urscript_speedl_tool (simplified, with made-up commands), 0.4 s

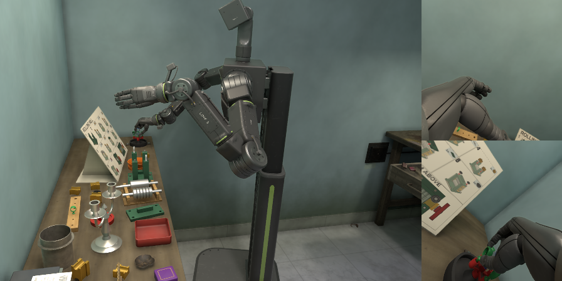R -375 607 1820, -48 86 16, -87 -49 5, 8, tips 13 24 104, 13 53 106, 6 36 57, -9 35 50, -18 34 46. L -250 246 1117, -58 31 75, 79 -1 62, 81, tips 13 10 103, 18 -89 104, 3 -90 105, -11 -90 102, -24 -88 86. Base. Camera 689, 2 33 94, 100 -5 0

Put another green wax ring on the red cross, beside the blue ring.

right: speedl(in_tool([0.000, -0.003, 0.005, 0.00, 0.00, 0.00]), a=5)
right: rq_move(255)
right: set_thumb([0.000, 0.000, 0.000])
right: set_index([0.000, 0.000, 0.000])
right: set_middle([0.000, 0.000, 0.000])
right: set_ring([0.000, 0.000, 0.000])
right: set_little([0.000, 0.000, 0.000])
left: speedl(in_tool([0.000, 0.000, 0.000, 0.00, 0.00, 0.00]), a=5)
left: rq_move(0)
left: set_thumb([0.000, 0.000, 0.000])
left: set_index([0.000, 0.000, 0.000])
left: set_middle([0.000, 0.000, 0.000])
left: set_ring([0.000, 0.000, 0.000])
left: set_little([0.000, 0.000, 0.000])
set_base([0.000, 0.000, 0.000])
